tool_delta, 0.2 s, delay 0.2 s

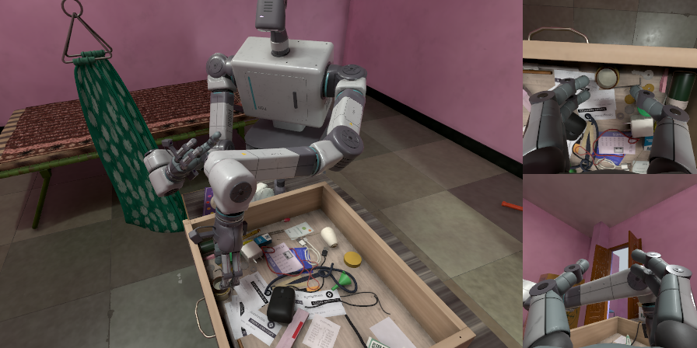R -144 365 647, 63 -72 -28, -51 -11 -85, 60, tips 0 -39 145, 12 38 146, -12 38 146. L -104 594 446, -17 98 -14, -38 7 92, 57, tips 0 38 145, 12 -37 146, -12 -37 146. Camera 673, -2 58 81, 100 3 0

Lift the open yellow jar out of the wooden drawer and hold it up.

R500500500500500500501t500500500i500500500m500500500 L502497549500500500492t500496500i500503500m500503500
